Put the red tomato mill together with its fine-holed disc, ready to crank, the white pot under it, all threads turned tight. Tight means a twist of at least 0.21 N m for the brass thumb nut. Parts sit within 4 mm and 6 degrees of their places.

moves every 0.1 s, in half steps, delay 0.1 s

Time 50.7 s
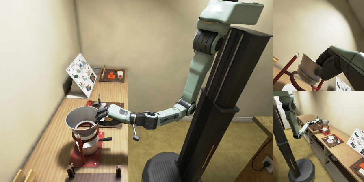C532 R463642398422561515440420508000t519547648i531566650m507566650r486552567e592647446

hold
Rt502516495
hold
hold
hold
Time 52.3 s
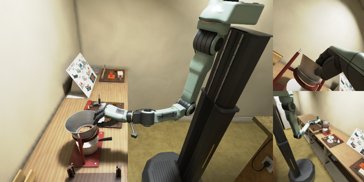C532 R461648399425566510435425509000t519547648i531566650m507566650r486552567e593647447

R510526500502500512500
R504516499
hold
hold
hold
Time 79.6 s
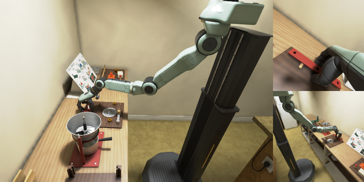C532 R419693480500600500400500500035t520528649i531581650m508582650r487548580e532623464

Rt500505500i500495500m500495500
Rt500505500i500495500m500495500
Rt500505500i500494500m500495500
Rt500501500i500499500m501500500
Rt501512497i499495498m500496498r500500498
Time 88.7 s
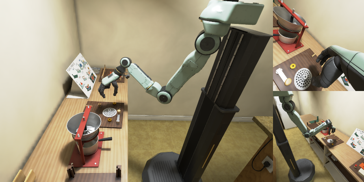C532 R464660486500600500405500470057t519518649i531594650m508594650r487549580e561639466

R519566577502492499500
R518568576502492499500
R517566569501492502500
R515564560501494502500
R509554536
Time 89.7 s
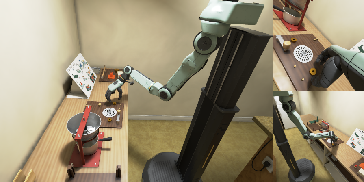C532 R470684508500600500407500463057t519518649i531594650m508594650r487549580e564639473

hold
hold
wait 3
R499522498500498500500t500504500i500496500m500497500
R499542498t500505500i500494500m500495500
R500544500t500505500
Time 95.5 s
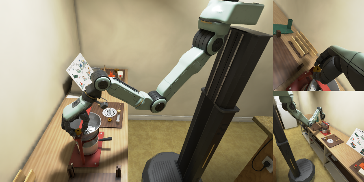C532 R443635375500600500408500461020t520534649i531572650m508573649r486552568e536623422

hold
hold
hold
hold
hold
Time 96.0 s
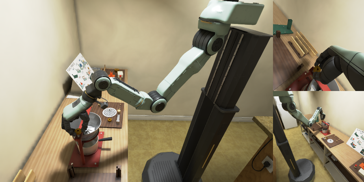C532 R443635375500600500408500461020t520534648i531572650m508573649r486552568e536623422

hold
hold
R502502499497502500500
R502506499494502499500
R500510500
R500514500
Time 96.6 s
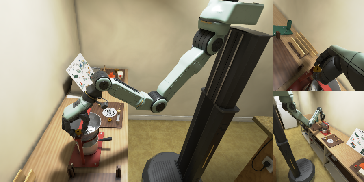C532 R443637375500600498407499462020t520534648i531572650m508573649r486552568e537624422

hold
hold
hold
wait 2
R500500500
hold
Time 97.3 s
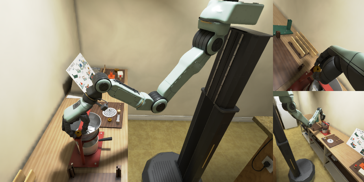C532 R443638375500600498408499462020t520534648i531572650m508573649r486552568e537624423

hold
R501504502
R501510502498506501500
R500508500500534500500
R502502499500564497500t501521494
R502502499500576497500
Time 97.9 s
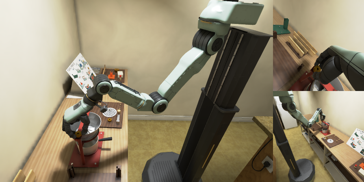C532 R443639375500600497402499479019t520534648i531572650m508574649r486552568e539625420

R502502499500578497500
R503502500500580497500
R503502500502582499500
R502502499503572497500
R502502499502542499500
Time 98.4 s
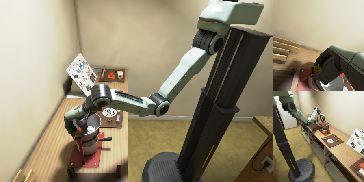C532 R443639375499600497414501552019t518534648i531572650m508574649r486552568e536617408

hold
Rt505522494
hold
Rt503514497i499493498m500493498
R502500499t500503499i500498499m500498499
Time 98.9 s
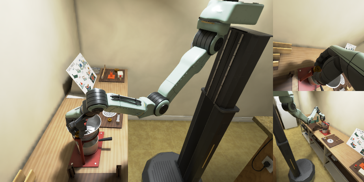C532 R443639375499600497421501561019t519534648i531572650m508574649r486552568e535616407

Rt499500500i500501500m500501500
Rt499499500
Ri499501500m500501500
Rt500499500
R500494500t500496500i500503500m500503500
R501476502t500493500i500510500m500508500r500498504
R500454510500498500500t501491500i500516499m500513499r500499506
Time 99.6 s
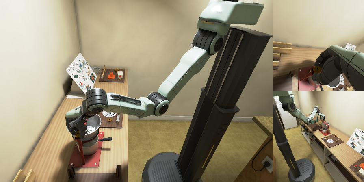C532 R443637375499600497421501561030t518529649i531578650m508579650r487551568e535615406

R499442537500488497500t501490500i500514500m500513500r500499506
R500442567500478497500t501489500i500511500m500511500r500499507
R501460587499474498500t501493500r500499506
R502480597499472498500t501497500r500499505
R503498601502472499500
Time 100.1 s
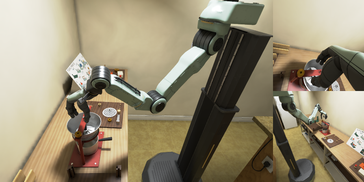C532 R444625393501600497410502544058t519517649i531594650m508594650r487549579e533619417

R503506601502472499500
R503510598502472499500
R503510598502472499500
R505516601502472499500
R509522599500470500500
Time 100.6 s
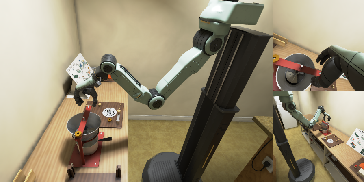C532 R445628421502600499402503518058t520517649i531594650m508595650r487549579e536627435

R512532594500468500500
R520544587502468499500
R525556578500468500500
R529566567500468500500
R533576556501470502500
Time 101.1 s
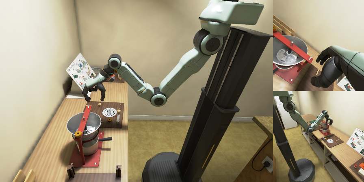C532 R450641444503600500401503486058t520517649i531594650m508595650r487549579e547635451

R537584545501470502500
R539588535501470502500
R540588530501472502500
R540590527500474500500
R537588526500474500500
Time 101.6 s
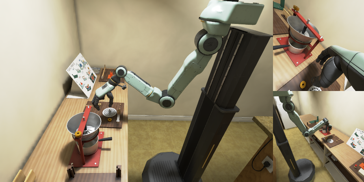C532 R461665454501600501409501459058t520517649i531594650m508595650r487549579e563641455

R535584523500474503500
R527576517500480503500
R516558510500490500500
R507538505
R501518502
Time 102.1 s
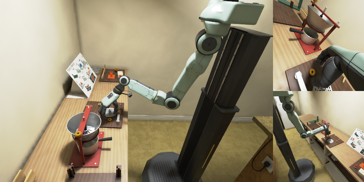C532 R467684459500600500416500446058t520517649i531594650m508595650r487549579e571643456

R500504500
hold
hold
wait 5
R497522500t500504500i500497500m500498500
R497542500t500506500i500495500m500495500
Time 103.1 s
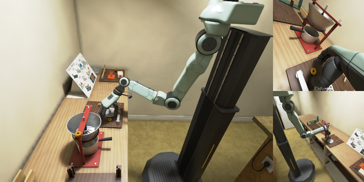C532 R467685459500600501416500446058t520517649i531594650m508595650r487549579e571644456

R499544498t500506500i500495500
R499536498t500505500i500495500m500495500
R500520500t500504500i500495500m500495500
R500506500t500504500i500495500m500495500
Rt500504500i500495500m500495500
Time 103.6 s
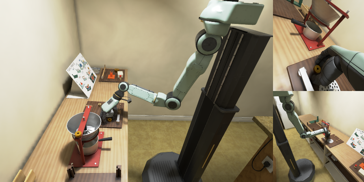C532 R466694458500600501416500446043t520525649i531587650m508587650r487549579e572644455

Rt500504500i500495500m500495500
Rt500504500i500495500m500495500
Rt500505500i500495500m500495500
Rt500505500i500494500m500495500
Rt500505500i500494500m500495500
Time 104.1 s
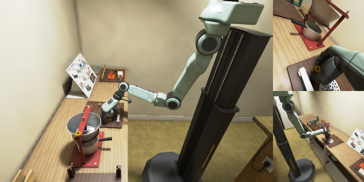C532 R467694458500600501416500446031t520530649i531580650m508580650r487549579e572644455

Rt500506500i500494500m500495500
Rt500506500i500494500m500495500
Rt500501499i500499499m500495500
Rt500507498i499497499m500498499
Rt501516495i498493497m500495497r500500497
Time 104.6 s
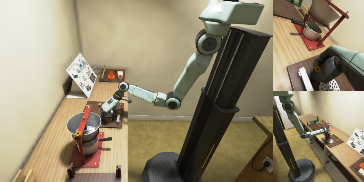C532 R467694458500600501416500446023t520532649i531575650m508574650r487549579e572644455

Rt502524493i498489497m499492496
Rt502524493i498488497m499491496r500500496
R501498502i498488496m499490496r500500497
R500480500r500500497
R497456500r500500497
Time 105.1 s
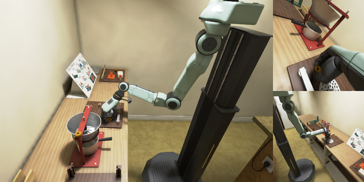C532 R467693458500600501416500446020t520535648i531574650m507574649r487549575e572644455

R492432496r500501497
R488420492
R480410485r500501497
R474408480
R472408479r500501497
